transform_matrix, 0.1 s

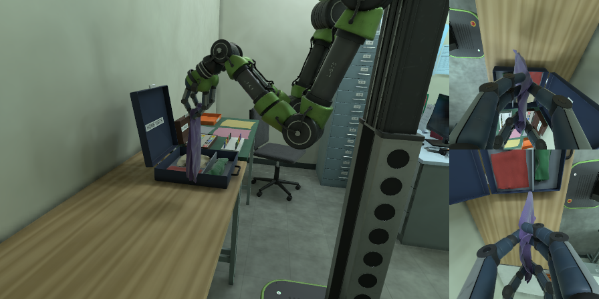R 546 -50 1166, 17 12 -98, -99 -1 -17, 0, tips 0 -6 145, 12 4 146, -12 6 148. L 546 51 1163, 17 -13 -98, 99 0 17, 0, tips 0 7 145, 12 -6 147, -12 -5 147. Base. Camera 285 1007 1356, 14 -94 -31, -99 -16 5
right matrix: 0.028 -0.985 0.170 0.546 -0.993 -0.007 0.121 -0.050 -0.118 -0.172 -0.978 1.166; gripper: 0.000; thumb: 0.000 -0.006 0.145; index: 0.012 0.004 0.146; middle: -0.012 0.006 0.148
left matrix: 0.018 0.986 0.167 0.546 0.992 0.003 -0.128 0.051 -0.127 0.168 -0.978 1.163; gripper: 0.000; thumb: 0.000 0.007 0.145; index: 0.012 -0.006 0.147; middle: -0.012 -0.005 0.147
base: 0.000 0.000 0.000

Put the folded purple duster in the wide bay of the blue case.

right matrix: 0.025 -0.985 0.171 0.546 -0.993 -0.005 0.120 -0.053 -0.117 -0.173 -0.978 1.166; thumb: 0.000 0.024 0.125; index: 0.012 -0.018 0.133; middle: -0.012 -0.022 0.132
left matrix: 0.016 0.986 0.168 0.546 0.992 0.005 -0.125 0.050 -0.124 0.168 -0.978 1.163; thumb: 0.000 -0.025 0.125; index: 0.012 0.021 0.132; middle: -0.012 0.018 0.133
base: 0.002 -0.056 0.000
